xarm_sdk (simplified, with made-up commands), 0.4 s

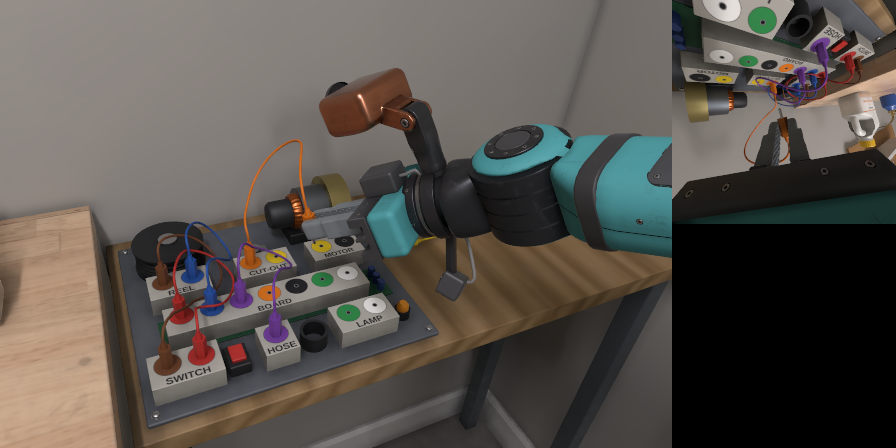R 511 325 136, 52 71 -48, -81 59 -1, 13. Camera 52 408 461, 80 -18 -57, -18 -98 5
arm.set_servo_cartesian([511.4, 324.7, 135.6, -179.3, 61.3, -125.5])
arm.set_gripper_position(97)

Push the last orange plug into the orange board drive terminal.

arm.set_servo_cartesian([514.9, 357.0, 123.6, -179.9, 67.9, -134.4])
arm.set_gripper_position(4)
